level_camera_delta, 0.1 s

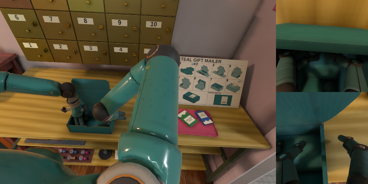R -114 604 485, 3 82 58, 100 0 -5, 94, tips 0 -53 146, 12 50 147, -12 66 146. L -264 651 469, 17 99 -3, 2 3 100, 9, tips 0 13 127, 12 -14 127, -12 -13 130. Base. Camera 651, 3 66 75, 100 -4 0

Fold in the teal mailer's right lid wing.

R503478483485505504493t500500500i500501500m500486501 L499509499500500500502t500501501i500499503m500500500 B500500500
